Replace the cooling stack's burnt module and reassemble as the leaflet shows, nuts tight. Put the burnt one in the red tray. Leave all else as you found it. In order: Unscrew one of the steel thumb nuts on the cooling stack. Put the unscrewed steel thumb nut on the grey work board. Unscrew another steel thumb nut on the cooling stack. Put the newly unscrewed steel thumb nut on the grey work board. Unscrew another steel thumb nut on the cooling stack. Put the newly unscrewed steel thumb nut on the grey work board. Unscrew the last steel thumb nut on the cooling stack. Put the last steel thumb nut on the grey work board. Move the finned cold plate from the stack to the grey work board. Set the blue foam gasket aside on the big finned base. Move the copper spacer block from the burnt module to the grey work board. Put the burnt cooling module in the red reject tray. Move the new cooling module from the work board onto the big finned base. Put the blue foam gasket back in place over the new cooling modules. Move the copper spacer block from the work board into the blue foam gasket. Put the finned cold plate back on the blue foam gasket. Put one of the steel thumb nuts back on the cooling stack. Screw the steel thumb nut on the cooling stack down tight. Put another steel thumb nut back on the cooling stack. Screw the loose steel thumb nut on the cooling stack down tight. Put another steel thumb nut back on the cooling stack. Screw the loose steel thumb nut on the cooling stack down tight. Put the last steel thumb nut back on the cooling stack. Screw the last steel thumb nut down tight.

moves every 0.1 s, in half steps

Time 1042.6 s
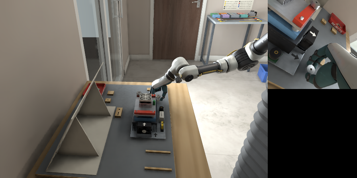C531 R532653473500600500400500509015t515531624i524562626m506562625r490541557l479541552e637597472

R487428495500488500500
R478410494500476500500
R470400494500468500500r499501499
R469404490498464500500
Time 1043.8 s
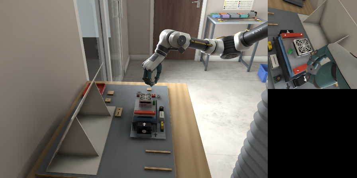C531 R522617454500600500418500443015t515531624i524562625m506562625r490543556l478541551e618584479

R497492423500462500500
R496496421500462500500
R496496421500462500500
R496496421500462500500
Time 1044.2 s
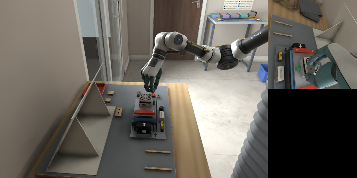C531 R521616436500600500440500420015t515531624i524562625m506562625r490543556l478541551e610591465

R496496421500464500500
R497498423500464500500
R498500427500462500500
R500510439500464500500
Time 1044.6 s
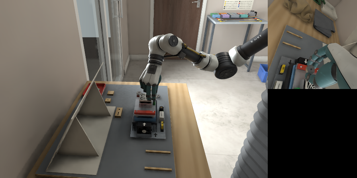C531 R520617422500600500460500408015t515531624i524562625m506562625r490543556l478541551e601595449

R500528459500466500500
R502540479500472500500
R502538491500478500500
R504528497500486500500
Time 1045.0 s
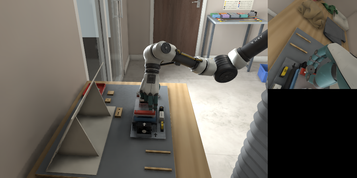C531 R520624417500600500481500402015t515531624i524562625m506562625r490543556l478541551e598595442

hold
hold
hold
hold
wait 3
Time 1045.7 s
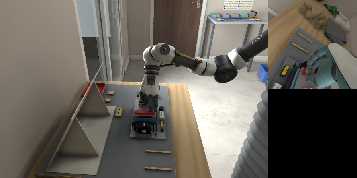C531 R520626417500600500483500401015t515531624i524562625m506562625r490543556l478541551e598595441

R502502500
R502508500
hold
hold
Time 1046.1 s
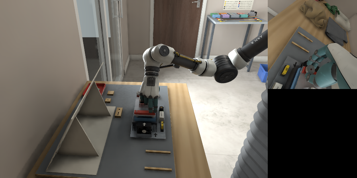C531 R520628417500600500483500401015t515531624i524562625m506562625r490543556l478541551e598595441

hold
R504498497
R504502497
R502504498
R502504498502500502500
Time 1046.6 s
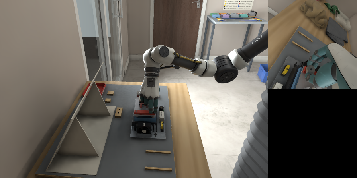C531 R520629417500600500483500401015t516531624i524561625m506562624r490543556l478541551e598595441

R502502498t501513496
hold
R502496498
Rt500513496
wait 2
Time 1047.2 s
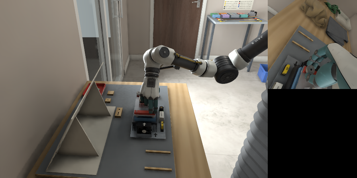C531 R520629417500600500483500401015t515531624i524561625m506561624r490543556l478541551e598595440

hold
hold
R502496498500538500500
R502498498500578500500
R504496497498596500500
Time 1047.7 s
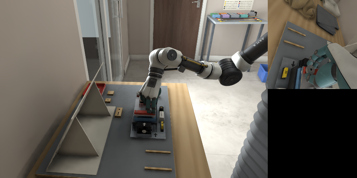C531 R520629417500600500450501413015t514531624i524561625m506561624r490543556l478541551e604599442

R502496498498598502500
R502498498500598502500
R502496498502598500500
R502496498500598500500
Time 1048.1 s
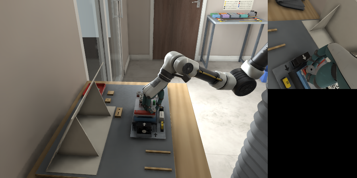C531 R520629417500600500406500465015t513531624i524561625m506562625r490543556l478541551e615607432

R502498498500598500500t504513496
R502496498502600500500
R502494498502598500500
R502494498502600500500
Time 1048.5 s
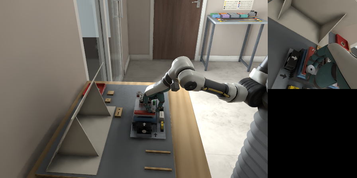C531 R520629417500600499406500534015t515531624i524561625m506562625r490543556l478541551e618608414

R502492498502594500500
R502492498502560502500
R502492498502524502500
hold
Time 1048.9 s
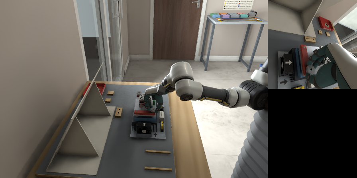C531 R520629417499600500424500565016t515531624i524561625m506562625r490543556l478541551e615605405

hold
R502494500t502510497i499494498m500496498
R502496498500498500500t501503499i500498499m500499499
R502498498t500499500i500501500m500501500
R502500500500492500500t500498500i500503500m500503500
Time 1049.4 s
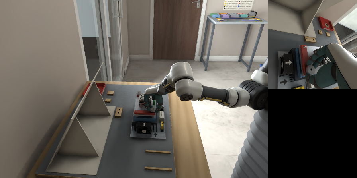C531 R520629417499600500423500564017t514530624i524562625m506563624r490543556l478541551e615605405

R502500500500460500500
R502498500500426500500
R504498499502406500500
R504496499500402500500i500501500r500500501
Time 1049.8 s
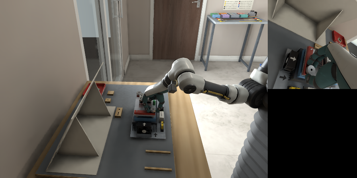C531 R520629417500600500403500526021t514528624i524564625m506565624r490543556l478541551e618608413

R502496500500402500500
R502496500500404500500
R502496498498404500500
R502496498498402500500r500499501l500499501
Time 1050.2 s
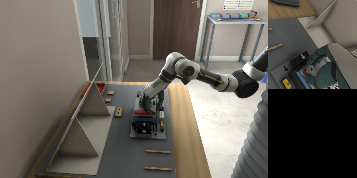C531 R520629417500600501406500466022t515528624i524565625m506565624r490542557l478541551e615607432

R502496500498402500500r500500502l500499504
R502496500498402500500r500500502
R502496498500402498500r500500502l501499502
R502496498500408498500r500500502l501500502
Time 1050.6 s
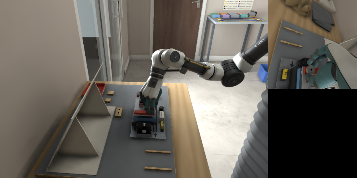C531 R520629417500600501458501409022t515528624i524565625m506565624r490542559l478540555e604599441

R502494498498440500500
Rt500499500r500500502l500500502
hold
hold
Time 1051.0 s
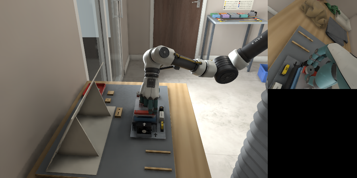C531 R520629417499600500483500401023t515527624i524565625m506565624r490542561l478540557e598595441

Rt500501500r500499501
hold
R502498498r500500502l501500501
R502500498m500501501r500500502
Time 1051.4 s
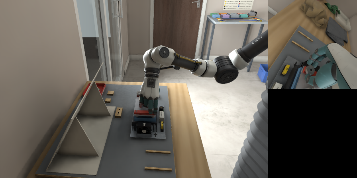C531 R520629417499600500483500401023t515527624i524565625m506565625r490541563l478540557e598595441

hold
Rr500499501l500499501
Rr500499501
hold
Rt501500500i499496500m500495500r500500502l501500501
R504496499500502500500
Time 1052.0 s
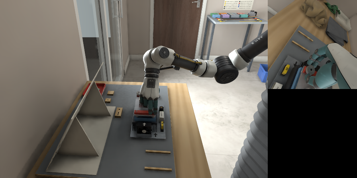C531 R520629417499600500483500401023t515527624i524565625m506565626r490540565l478539559e598595440

R504494499500504498500i500496500m500494500r500500501
R502494500502506500500t500503500i500501500m500499499
R502494498502528500500t500508498i500498499m500497498r500500499l500500499
R502496498500570500500t501512497i499496498m500495497r500500497l500500497
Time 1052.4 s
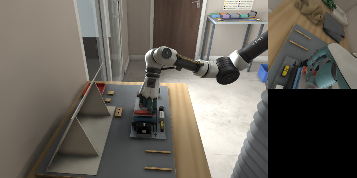C531 R519629417500600501468501405017t515529624i524562625m506562625r490540565l479539559e600597441

R504496499500602500500t501512497l501500497
R504496497500614502500t502512497i499495499m499495498r500500497
R504496497500614502500m499494498r500500497l501501497
R501496496500612502500t503512497i499494499m499493498
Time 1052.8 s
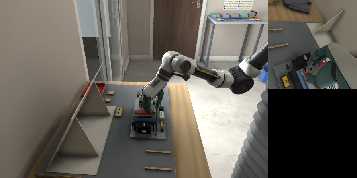C531 R520629417500600500410500457015t514531624i524562625m506561625r490540561l479540555e614606435

R501496496500612500500i499493498r500500497
R501496496502610500500r500500497l500500498
R502496498502610500500
R502496498502614500500
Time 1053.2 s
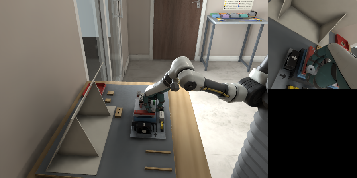C531 R520629417500600499406501535015t514531624i524561625m505560625r490540559l479540553e618608414

R501496496504598499500r500501498l500501498
R501496496504556501500
hold
Rr499501499l500501499
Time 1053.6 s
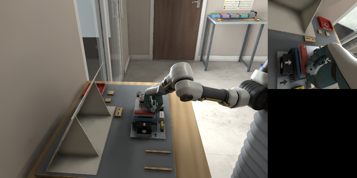C531 R520629417499600500424499565014t514531624i524561625m505560625r490541557l479541551e615605405

hold
hold
Rt504512497r500502499
R501494496
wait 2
R501496496500498500500t503510497m501495498
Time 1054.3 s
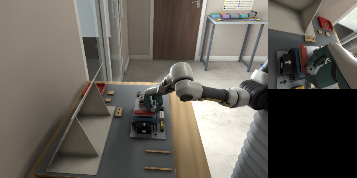C531 R520629417500600501424499565014t515531624i524561625m505560625r490543556l478542550e615605405

R501494496500490500500t501504499i499498499m500498499
R501496496498460500500t500499500i500501500m500501500
R501496496498426500500t500497500i500503500m499503500
R502496498500406500500t500497500
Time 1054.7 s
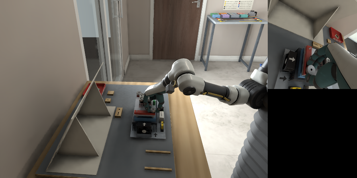C531 R520629416500600500406500533019t515529624i524563625m505564626r490543556l478542550e617607409

R502496498500402500500i500502500
R502496500500404500500
R502496500500404500500m500502500
R502496500500404500500
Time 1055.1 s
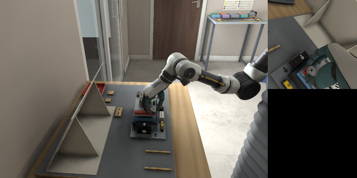C531 R520629416500600501406500465022t514527624i524564625m505565625r490543556l478542550e617608427

R502496500498402500500i500501500m501502500r500499502l500500503
R502498500498404498500
R502496502498404498500t500501500
R502496500500404498500r500500502l500499501
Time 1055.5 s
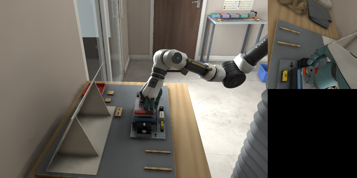C531 R520629416500600501443501418024t515527624i524565625m506566625r490542558l478542553e607601440

R500496500500410500500
R500494498498442500500r500499502l500499501
R502494500498478500500
Rr500499501l501500501
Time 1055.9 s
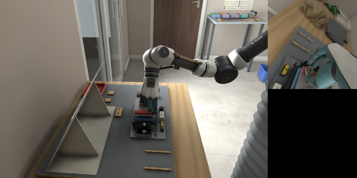C531 R519629416499600500483500401024t515526624i524565625m506566625r490541560l478540554e598595440

Rl501500501
Rt500502500r500500501
hold
R502498498
R502500500t500502499
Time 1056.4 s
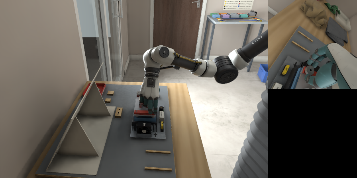C531 R520629417500600500483500401023t515527625i524565625m506566625r490541561l478540555e598595440

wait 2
R504496497
hold
Rt500499500i500496500m500495500r500499505l500499505
R502496498500502500500
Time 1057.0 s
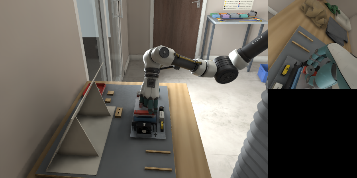C531 R520629417500600500483500401022t514528624i524565625m506565625r490541562l478540556e598595440

R502496498500504500500i500496500m500495500
R504496499500506500500t501501500i500501500m500500499
R504496499502528500500t501507499i499499500m500499499r500500499l501500499
R502498500502570500500t501512498i499497499m500496498r500500497l501500497
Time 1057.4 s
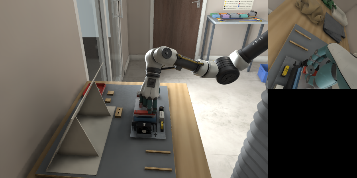C531 R519629417500600501468501405018t515529624i524562625m506562625r490540565l479539559e600597441

R504498497500604500500t501513497i499495499m500494498
R504496497500614500500i499495498r500500497l501500497
R504496497500616502500t503512497i499493498m500493498r500500497l501500498
R501496496500612502500l501500498
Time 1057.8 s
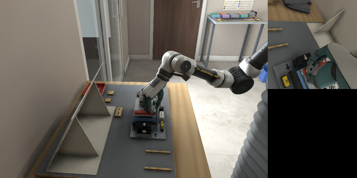C531 R520629417500600500409500458015t514531624i524561625m506561625r490540561l479539556e614606435

R501496496500612502500r500500497l500500498
R502496498502610500500m500493497l500500498
R504496497502610500500
R501496496502612500500r500501498l500501498
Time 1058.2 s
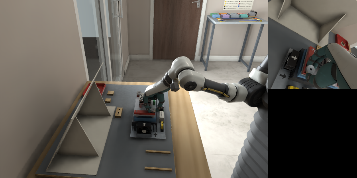C531 R520629417500600499406500534015t514531624i524561625m506561625r490540559l479539554e618608414

R501496496502596500500
R501494496502558500500
Rt504512497r499501498l500501499
hold
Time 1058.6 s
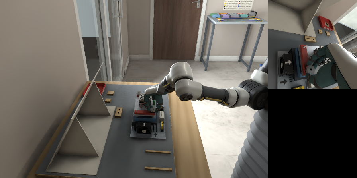C531 R520629417500600500424500565015t514531624i524561625m506561625r490541557l479541552e615605405

R504496497502500500500
Rr500502499l500501499
R501496496t503508498i499495499m500495498
Rt502504499i499497499m500497499r500501500
R501496496500498500500t500501500i500499500m500499500r500499500l500499501
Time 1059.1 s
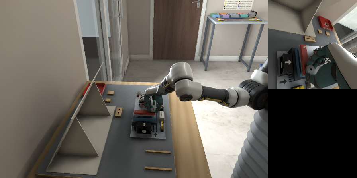C531 R520629417500600500424500565015t515531624i524561625m506561625r490543556l478542551e615605405

R501496496500482500500t500498500i500502500m500502500
R502496498500446500500t500497500i500503500m500503500r500499500
R502498498500416500500
R504496499500404500500
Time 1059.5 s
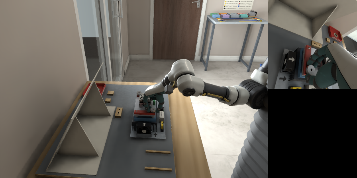C531 R520629417500600501410500544020t515528624i524564625m506564626r490542556l478541552e617607410

R502496502498404500500i500501500m500502500r500499502l501500502
R502496500498402500500i500501500l501499502
R502496500498402500500l501499504
R502496500500402500500r500500504l500499504
